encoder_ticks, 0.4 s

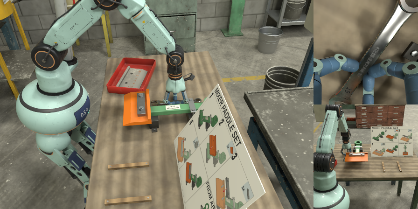R joints -10 37 99 -1 36 87, 491 94 -1, 0 1 -100, 24 -97 -1, 14, tips 0 -20 131, 7 9 129, -8 10 129. Torso joints 274. Base. Camera 683 -880 783, -22 75 -62, 97 24 -4
1933,2469,3177,2032,2455,3042,14,0,-20,131,7,9,129,-8,10,129,274,0,0,2048

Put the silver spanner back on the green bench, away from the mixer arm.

1932,2445,3176,2030,2480,3044,0,0,-15,130,8,5,129,-9,5,129,274,0,0,2048
